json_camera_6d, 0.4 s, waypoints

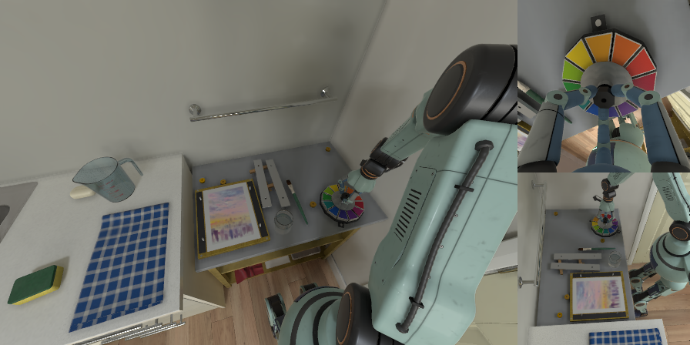R 361 94 737, -12 61 78, 58 68 -45, 27, tips 0 -19 146, 18 11 146, -20 11 146. Base. Camera 700, 0 -63 -78
{"arm": {"position": [0.361, 0.094, 0.737], "rotation": [0.809, -0.399, 0.432, 0.576, 0.685, -0.446], "gripper": 0.027, "thumb": [0.000, -0.019, 0.146], "index": [0.018, 0.011, 0.146], "middle": [-0.020, 0.011, 0.146]}, "base": [0.000, 0.000, 0.000]}

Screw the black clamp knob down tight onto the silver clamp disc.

{"arm": {"position": [0.362, 0.096, 0.738], "rotation": [0.969, 0.233, -0.084, -0.241, 0.805, -0.543], "gripper": 0.012, "thumb": [-0.001, -0.005, 0.139], "index": [0.001, 0.000, 0.137], "middle": [-0.001, -0.001, 0.135]}, "base": [0.000, 0.000, 0.000]}
